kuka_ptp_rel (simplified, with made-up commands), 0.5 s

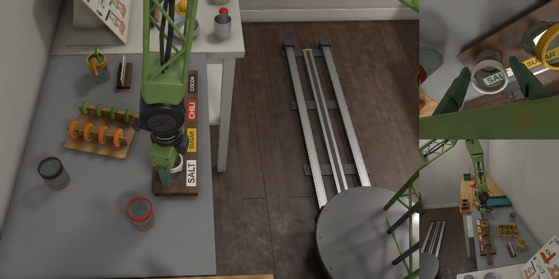R joints -8 54 118 0 8 15, 746 95 51, -1 0 -100, -12 -99 0, 76. Torso joints 816. Base. Camera 618 567 881, 4 -56 -83, -100 -9 1

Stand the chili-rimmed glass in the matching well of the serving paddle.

PTP_REL {A1 -0.56, A2 -3.93, A3 0.02, A4 0.10, A5 3.93, A6 0.46}
